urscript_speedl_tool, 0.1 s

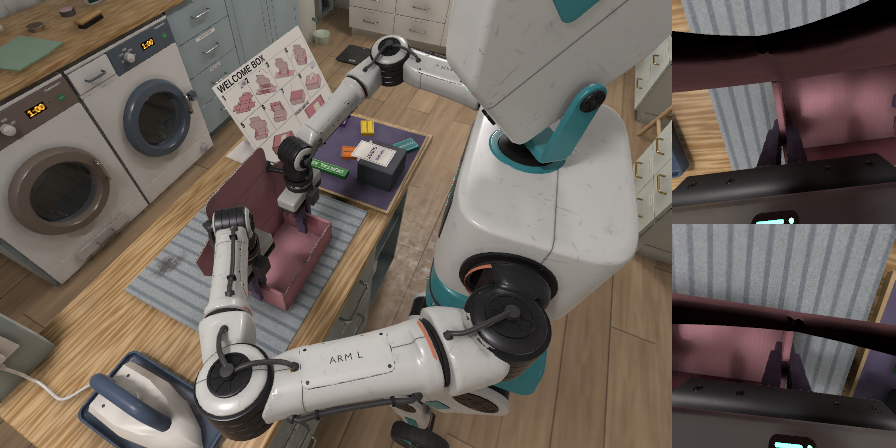R -102 775 594, -2 100 0, 44 0 90, 9. L -193 757 387, 0 100 0, 44 0 90, 9. Base. Camera 791, -2 79 61, 100 2 0

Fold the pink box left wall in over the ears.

speedl(in_tool([0.000, 0.000, 0.000, 0.00, 0.00, 0.00]), a=5) # right
rq_move(247) # right
speedl(in_tool([-0.005, -0.006, 0.035, 0.00, 0.00, 0.00]), a=5) # left
rq_move(243) # left
set_base([0.000, 0.000, 0.00])
